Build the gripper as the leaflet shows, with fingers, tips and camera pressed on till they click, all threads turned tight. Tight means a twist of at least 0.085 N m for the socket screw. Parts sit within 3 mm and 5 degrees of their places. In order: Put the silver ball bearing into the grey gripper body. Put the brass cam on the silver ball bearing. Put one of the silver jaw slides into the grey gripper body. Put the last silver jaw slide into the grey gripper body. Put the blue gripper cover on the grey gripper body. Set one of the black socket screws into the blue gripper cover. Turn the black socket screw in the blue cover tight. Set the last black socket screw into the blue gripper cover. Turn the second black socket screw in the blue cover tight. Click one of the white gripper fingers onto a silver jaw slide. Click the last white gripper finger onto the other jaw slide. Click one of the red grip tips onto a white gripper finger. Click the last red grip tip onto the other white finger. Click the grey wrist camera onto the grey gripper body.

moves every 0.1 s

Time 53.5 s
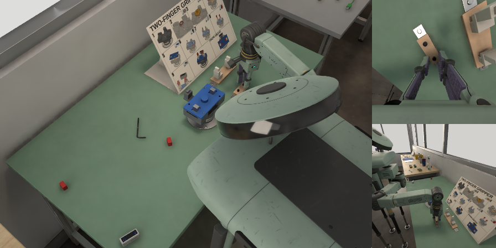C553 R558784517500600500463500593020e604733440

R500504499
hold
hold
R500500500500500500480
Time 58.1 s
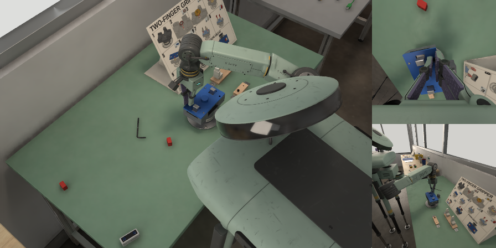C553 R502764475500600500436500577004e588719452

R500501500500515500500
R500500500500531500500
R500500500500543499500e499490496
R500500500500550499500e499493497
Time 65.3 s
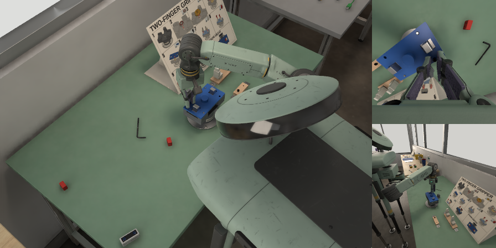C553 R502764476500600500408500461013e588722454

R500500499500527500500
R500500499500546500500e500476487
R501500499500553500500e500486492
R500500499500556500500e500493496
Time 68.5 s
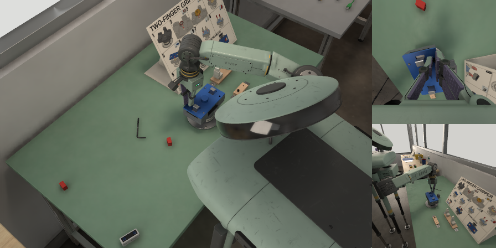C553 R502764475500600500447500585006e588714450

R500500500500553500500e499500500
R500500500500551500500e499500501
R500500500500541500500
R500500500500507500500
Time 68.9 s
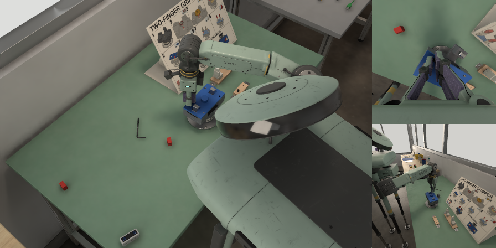C553 R502764475500600500516500599006e588713450

R501500500500473500507
R501500500500454500500
R501500501500447500500
R500500501500445500500e497514508
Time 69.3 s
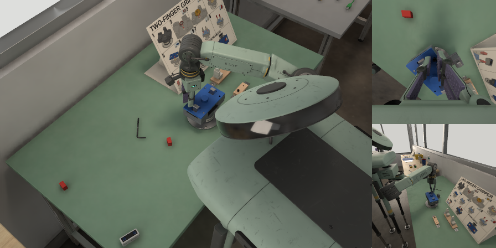C553 R502764475500600500461500592013e588722454

R499500501500444499500e498505504
R500500500500445499500e499500501
R500500500500444500500e500498499
R500500500500445500500e500501500
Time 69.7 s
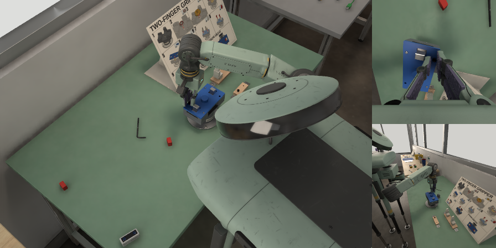C553 R502764476500600500405500531013e588723455

R500500500500446500500e501499499
R501500501500449500500e500501500
R501500501500458500500e501496498
R500500501500474500500e500493497
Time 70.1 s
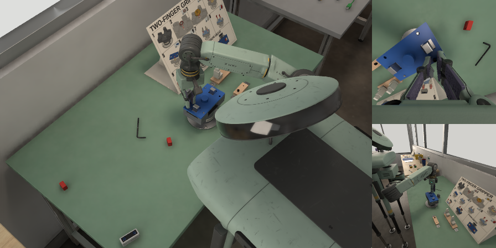C553 R502764476500600500406500466013e588723455

hold
hold
R500500500500500500500
hold
R500500500500503500494
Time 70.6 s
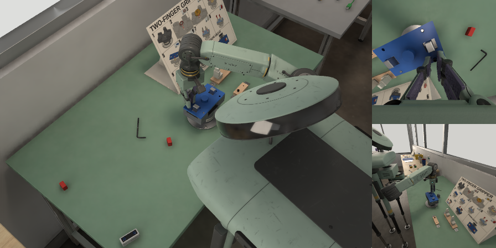C553 R502764476500600500413500451013e588722454

R500500500500519500500
R500500499500536500500
R501500499500547500500
R501500499500553500500e501485491
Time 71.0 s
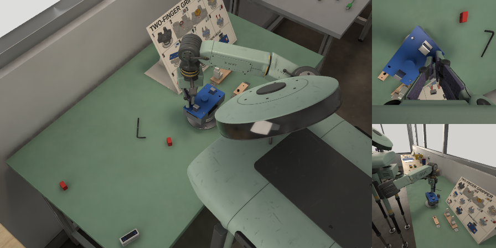C553 R502764476500600500400500497006e588716451

R500500499500554500500e500497498
R500500499500555500500e500498499
R500500499500555500500e500500500
R500500499500555500500e499498499
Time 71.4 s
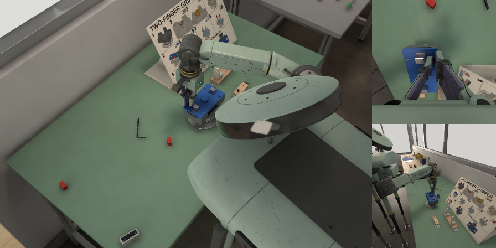C553 R502764475500600500430500571006e588714450

R500500500500556500500e499499500
R500500500500554500500e499504503
R500500500500551500500e499499500
R500500500500541500500e499504503
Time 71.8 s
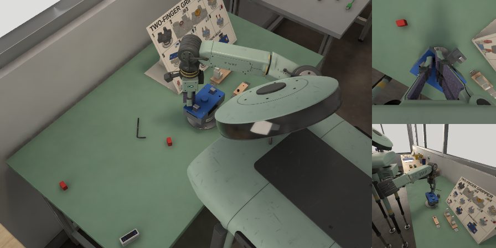C553 R502764475500600500502500600006e588714450

R500500500500508500500
R501500500500473500507
R501500500500455500500e499517509
R500500501500448500500e498515508
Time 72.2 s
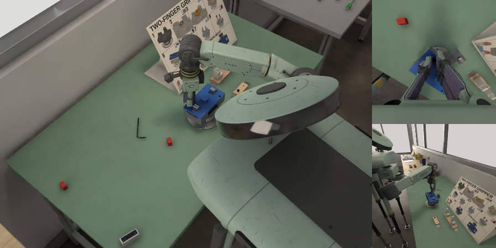C553 R502764475500600500479500598012e588721454

R500500501500445500500e499508504
R500500501500444500500e500500500
R501500500500445499500e500501501
R500500500500445500500e500499500
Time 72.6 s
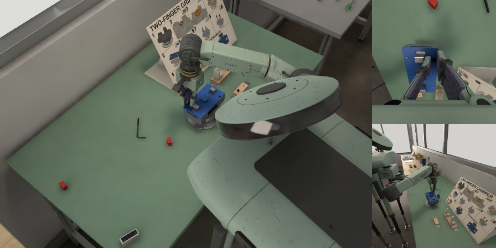C553 R502764476500600500414500551013e588723455

R500500501500445500500e500500500
R501500501500445500500e499499500
R500500500500450500500e500500500
R500500500500460500494e501497498
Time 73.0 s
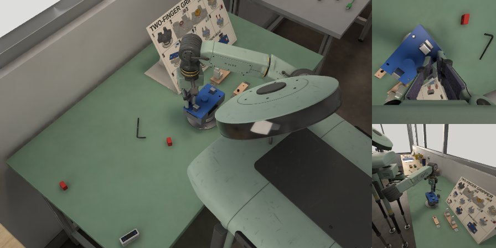C553 R502764476500600500404500473013e588723455

R501500500500493500500
R501500500500528500500e502481489
R500500499500547500500
R499500499500552500500e500487493
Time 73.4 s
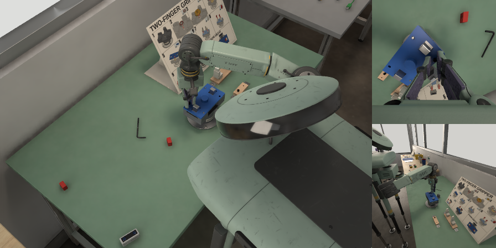C553 R502764476500600500400500497013e588716451

R500500499500555500500e500495497
R500500499500554500500e500498499
R500500499500554500500e500499499
R500500499500554500500e500500500
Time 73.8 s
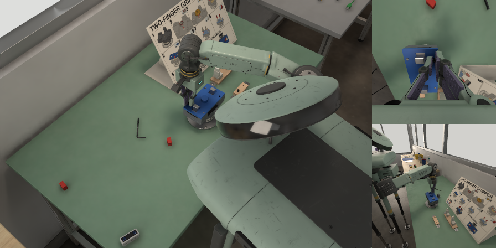C553 R502764475500600500423500563006e588714450

R500500500500556500500e500501501
R500500500500555500500e499502502
R500500500500551500500e500500500
R500500500500539500500e500500500
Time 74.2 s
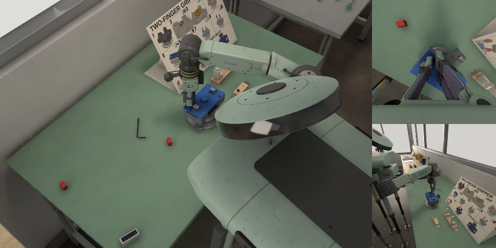C553 R502764475500600500495500600005e588714450

R500500500500507500500
R501500500500473500507
R501500500500454500500
R500500501500447500500e499517509
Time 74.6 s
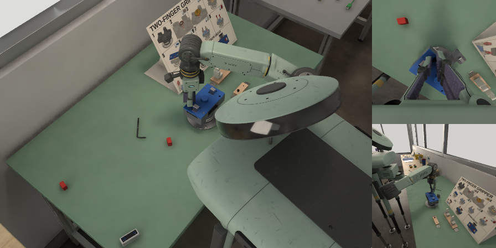C553 R502764475500600500489500599010e588721454

R500500501500446500500e498509505
R500500501500446500500e500500500
R500500500500444500500e499500501
R500500500501446500500e500500500
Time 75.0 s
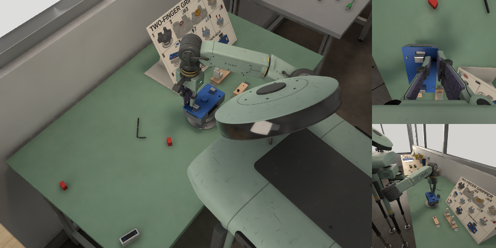C553 R502764476500600500414500551013e588723455

R500501500501445500500e500498499
R501500501500446499500e500501501
R501500501500451500500e500499499
R501500501500460500494e501498498
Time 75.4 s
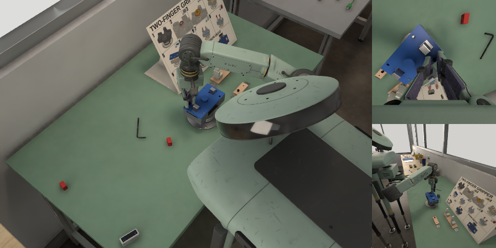C553 R502764476500600500404500474013e588723455

R501500500500492500500
R500500499500527500500
R500500499500546500500e501476487
R501500499500553500500e500482490
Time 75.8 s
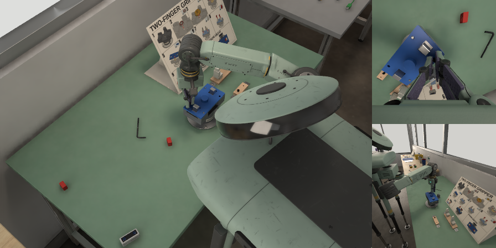C553 R502764476500600500400500495006e588717451

R500500499500556500500e500489494
R500500499500555500500e499497499
R500500499500556500500e499503502
R500500500500556500500e499500500
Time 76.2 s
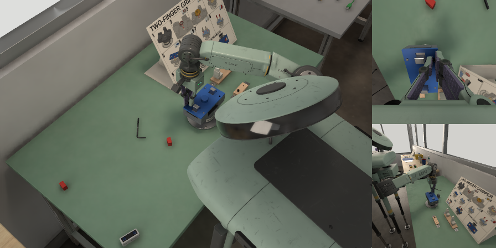C553 R502764475500600501423500564006e588715450

R500500500499555500500e499499500
R500500500500553500500e499497499
R500500500500550500500e500501501
R500500500500543500500
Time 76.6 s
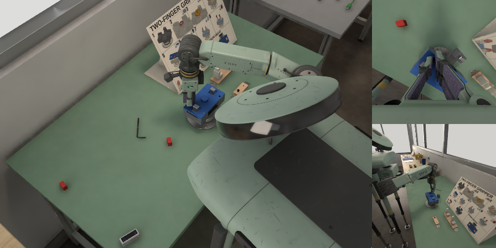C553 R502764475500600500504500600006e588714450

R500500500500525500500
R500500500500509500500
hold
hold
